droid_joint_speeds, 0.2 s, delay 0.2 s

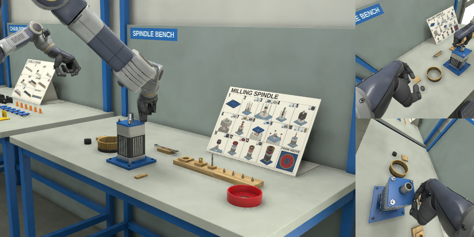R joints 26 46 -77 64 63 -48 -30, 544 -32 1008, -1 -1 -100, 53 85 -1, 0, tips 17 36 105, 19 57 108, 6 43 69, -10 41 61, -22 40 56. L joints 76 38 -52 88 65 -86 -21, 462 352 1152, -8 -33 -94, -97 25 -1, 8, tips 18 -30 106, 18 -64 108, 6 -44 74, -10 -40 66, -21 -39 59. Torso joints 843. Base. Camera -478 -1222 1382, 70 68 -22, 70 -71 1

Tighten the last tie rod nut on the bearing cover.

[-0.32, -0.47, 0.40, 0.28, -1.85, -0.55, 2.27, 1.00, 0.000, 0.006, 0.000, 0.001, -0.009, -0.002, 0.000, 0.005, -0.005, 0.000, 0.000, -0.005, 0.000, 0.000, 0.000, 0.00, 0.00, 0.00, -0.01, 0.00, 0.00, 0.00, 0.91, 0.000, 0.000, 0.000, 0.000, 0.000, 0.000, 0.000, 0.000, 0.000, 0.000, 0.000, 0.000, 0.000, 0.000, 0.000, 0.000, 0.000, 0.000, 0.00]
